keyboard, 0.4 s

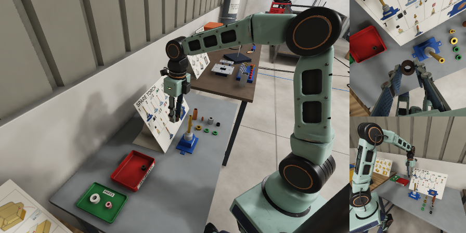R 18 473 605, 0 100 0, 57 0 82, 32. Base. Camera 721, 2 62 78, 100 -3 0

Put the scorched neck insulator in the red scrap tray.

> a70 f6 s65 q3 x5
